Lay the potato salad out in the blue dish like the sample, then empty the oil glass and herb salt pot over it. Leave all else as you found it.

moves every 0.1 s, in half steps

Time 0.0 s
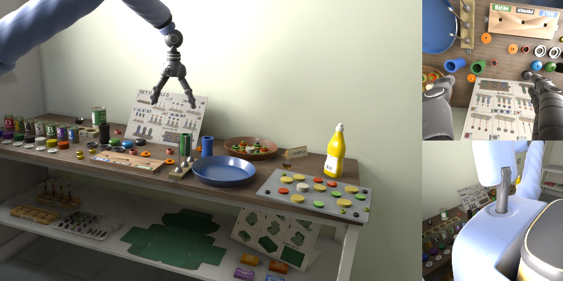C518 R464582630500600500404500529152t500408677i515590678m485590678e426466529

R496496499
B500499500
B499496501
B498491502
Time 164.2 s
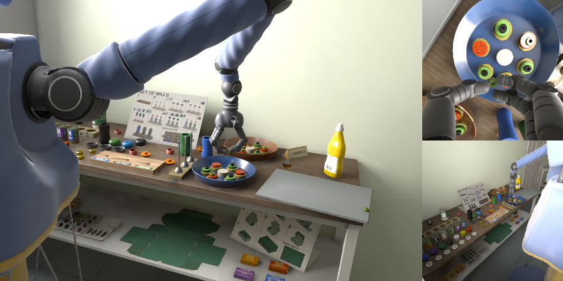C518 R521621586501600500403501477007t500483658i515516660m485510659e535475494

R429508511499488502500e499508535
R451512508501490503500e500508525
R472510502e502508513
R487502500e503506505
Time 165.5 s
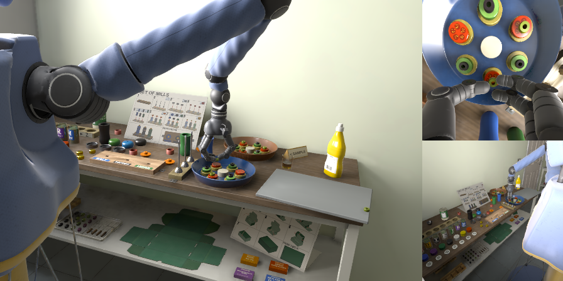C518 R512631589500600500404500471007t500483658i515516660m485510659e536478504

R497512497t500501500
R497504497t500501500i500499500
R499500497t500499500i500501500m500501500
Rt500497500i500502500m500503500
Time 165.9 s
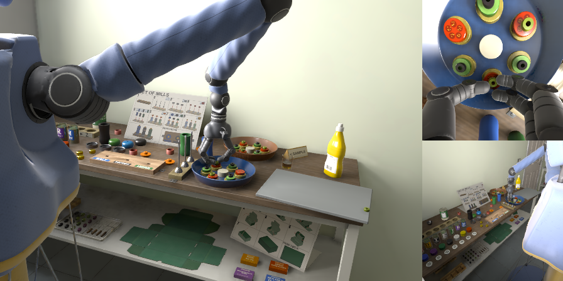C518 R512633589500600500404500471007t500483659i515516661m485510659e536480505

R498498499t500496500i500504500m500504500
Rt500496500i500504500m500505500
Rt500498500i500502500m500507501
R499494497
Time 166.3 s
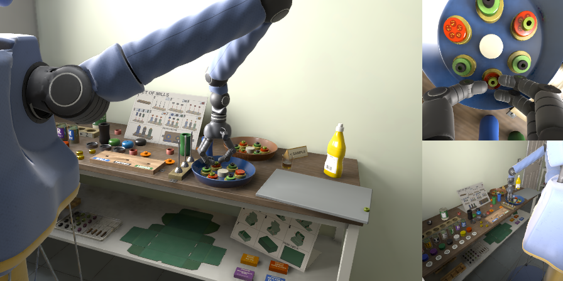C518 R512633589500600500404500471016t500479659i515520660m485515659e536480505

R499482497
R499468497500498500500m500502500
R503450497
R512440489501496498500t500499500i500501500m500502500
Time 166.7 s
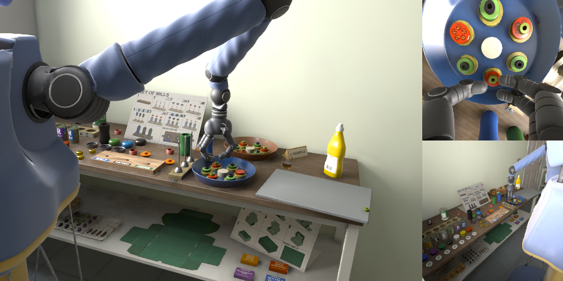C518 R513627588500600500405500470018t500479659i515520660m485519660e535477502

R541448471501494498500
R570468451500494500500
R588484442500494500500
R591492439500494500500e504502434
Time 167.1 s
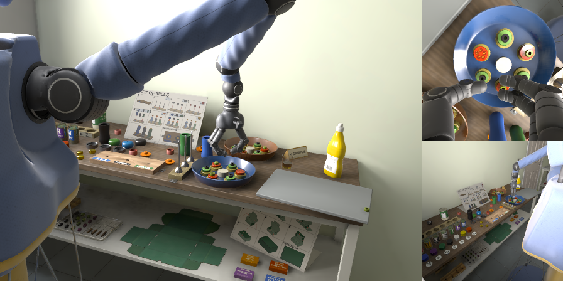C518 R526620580500600501406500466020t500478658i515521661m485520660e536476486

R591496439498494499500
R593496437499494497500
R591498437499494497500
R591498437499496497500
